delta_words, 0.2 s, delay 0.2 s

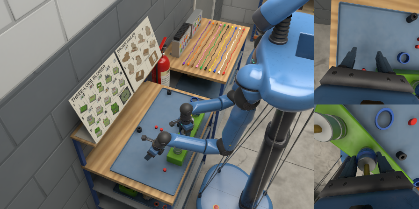R 146 1450 1161, 0 100 0, -51 0 86, 58. L -64 1430 1002, -37 91 21, 49 0 87, 58. Base. Camera 1557, -1 71 70, 100 2 0

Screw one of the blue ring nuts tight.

R right 0 tipaway 0 open 12 L right 0 B500500500
